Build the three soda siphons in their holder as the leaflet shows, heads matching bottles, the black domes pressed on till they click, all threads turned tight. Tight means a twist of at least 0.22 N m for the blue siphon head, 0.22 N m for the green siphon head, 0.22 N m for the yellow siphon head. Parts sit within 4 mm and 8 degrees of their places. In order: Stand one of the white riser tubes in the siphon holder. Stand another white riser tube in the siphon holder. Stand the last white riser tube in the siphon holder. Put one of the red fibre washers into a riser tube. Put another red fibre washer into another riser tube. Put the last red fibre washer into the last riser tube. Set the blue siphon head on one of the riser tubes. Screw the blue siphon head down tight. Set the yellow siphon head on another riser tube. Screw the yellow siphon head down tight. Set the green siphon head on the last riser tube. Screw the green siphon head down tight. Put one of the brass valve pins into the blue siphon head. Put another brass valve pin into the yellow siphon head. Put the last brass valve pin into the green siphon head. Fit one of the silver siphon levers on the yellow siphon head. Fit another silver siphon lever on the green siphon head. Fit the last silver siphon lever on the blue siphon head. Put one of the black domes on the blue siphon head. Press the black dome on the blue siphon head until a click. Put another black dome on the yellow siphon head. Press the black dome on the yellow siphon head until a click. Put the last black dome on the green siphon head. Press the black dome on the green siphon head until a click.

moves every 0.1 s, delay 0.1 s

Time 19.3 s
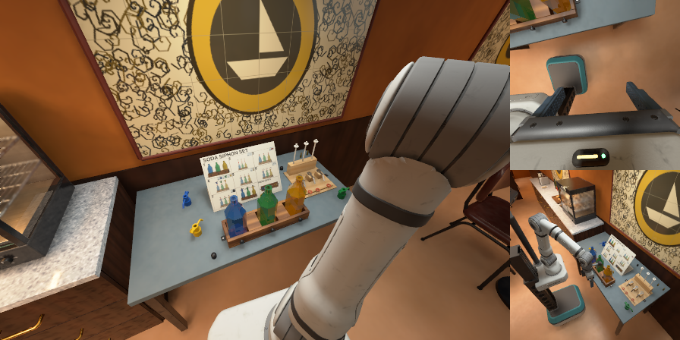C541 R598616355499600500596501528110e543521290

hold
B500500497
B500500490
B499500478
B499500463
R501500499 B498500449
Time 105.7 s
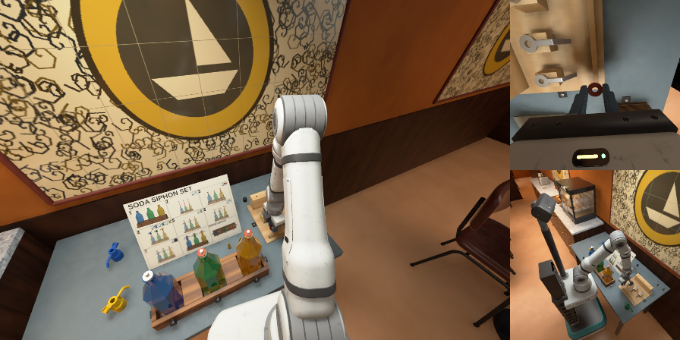C541 R519690368500600500543500410026e522545339

R465457491
R465456491
R466456490
R466456490
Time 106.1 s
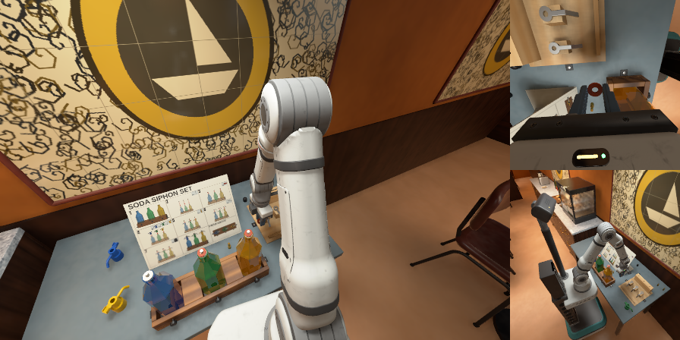C541 R504671364500600500543500410026e516533322

R465457490
R464459488
R463461485
R461464482
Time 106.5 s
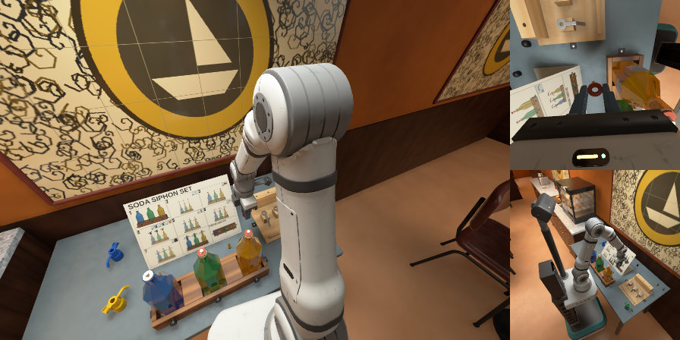C541 R490653359500600500543500410026e514525305

R460467478
R459471475
R459475471
R459480468
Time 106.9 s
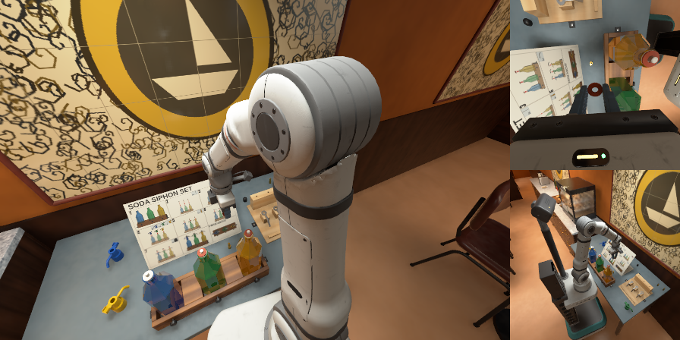C541 R473640350501600500543500410026e513522292

R459485465
R460490462
R460494460
R461497459
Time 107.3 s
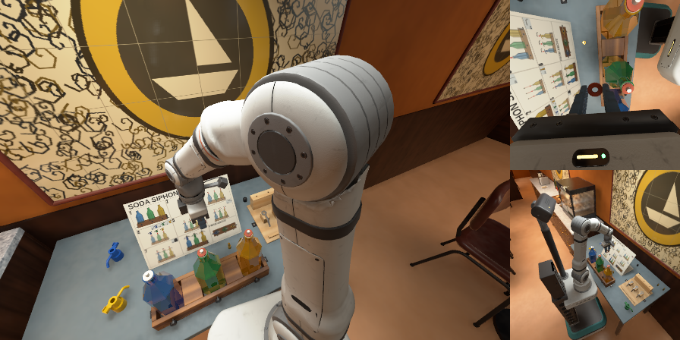C541 R456634334501600500543500410026e513520285

R461500459
R461501458
R462501458
R465501461
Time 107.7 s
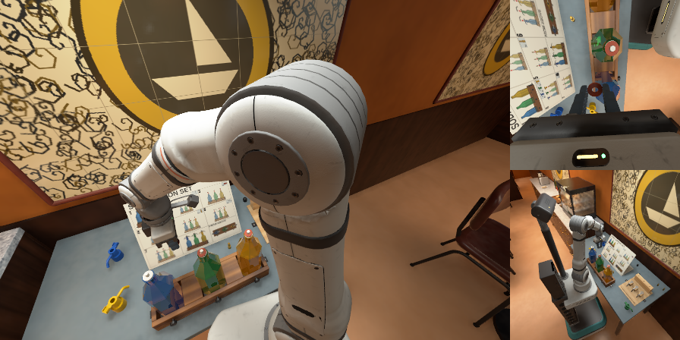C541 R440633317501600500543500410026e508521282

R469502465
R474505473499500501500
R480509480
R488513488
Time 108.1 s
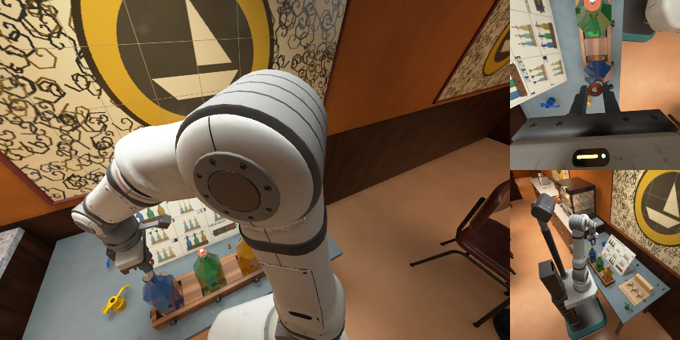C541 R428634303501600500543500410026e501522280

R494515494
R499511498
R500505500
hold
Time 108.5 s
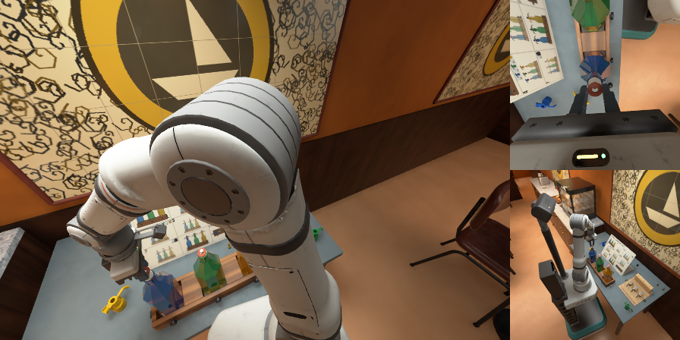C541 R426639301500600500543500410026e497524280

hold
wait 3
R500501500
R500502500
R500503499
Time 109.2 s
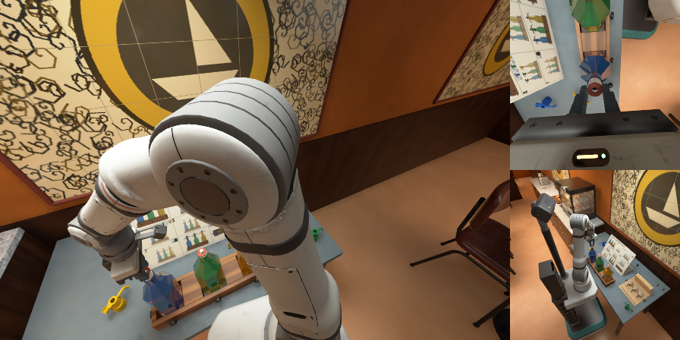C541 R426640301500600500543500410026e496524281

R500504499
R500505500
R500505500
R500505500
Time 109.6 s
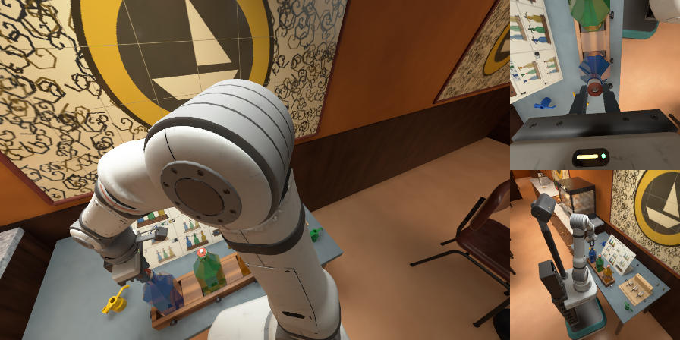C541 R426642301500600500543500410026e495524281

R500505500
R500505500
R500505500
R500504500
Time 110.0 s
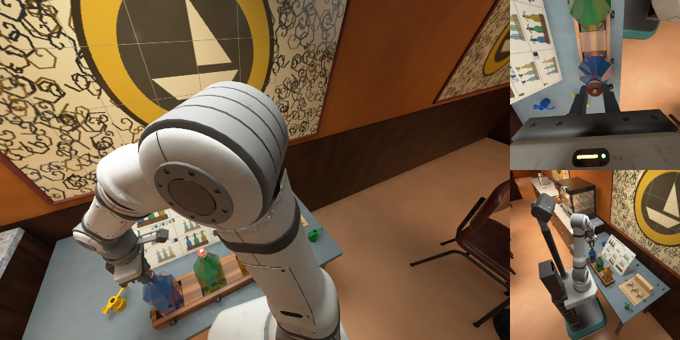C541 R426644301500600500543500410026e494525281

R500504500
R500504500
hold
R500500500
hold
